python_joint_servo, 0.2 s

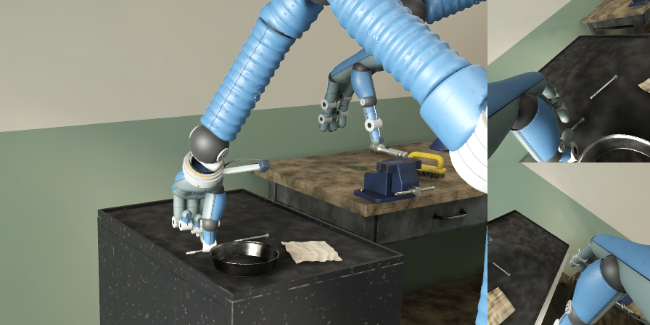R joints 138 7 59 99 96 60 -93, 655 68 267, 0 0 -100, 100 0 0, 154, tips 26 -17 196, 37 167 199, 7 168 200, -22 168 194. L joints 131 8 -20 101 101 -30 -127, 725 427 13, 3 -1 -100, -95 30 -3, 6, tips 29 -52 176, 32 -98 178, 11 -70 120, -18 -65 106. Torso joints 329. Camera -812 1315 618, 82 -53 -22, -54 -84 2
right.servo_j([2.402, 0.130, 1.033, 1.731, 1.683, 1.040, -1.620])
right.gripper.move(0.154)
right.move_thumb(0.026, -0.017, 0.196)
right.move_index(0.037, 0.167, 0.199)
right.move_middle(0.007, 0.168, 0.200)
right.move_ring(-0.022, 0.168, 0.194)
left.servo_j([2.288, 0.143, -0.343, 1.771, 1.762, -0.530, -2.208])
left.gripper.move(0.006)
left.move_thumb(0.029, -0.052, 0.176)
left.move_index(0.032, -0.098, 0.178)
left.move_middle(0.011, -0.070, 0.120)
left.move_ring(-0.018, -0.065, 0.106)
torso.move(0.329)

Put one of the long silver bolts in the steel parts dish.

right.servo_j([2.403, 0.130, 1.034, 1.732, 1.684, 1.040, -1.620])
left.servo_j([2.264, 0.151, -0.335, 1.769, 1.811, -0.532, -2.259])
left.gripper.move(0.005)
left.move_index(0.032, -0.097, 0.179)
left.move_ring(-0.018, -0.064, 0.107)
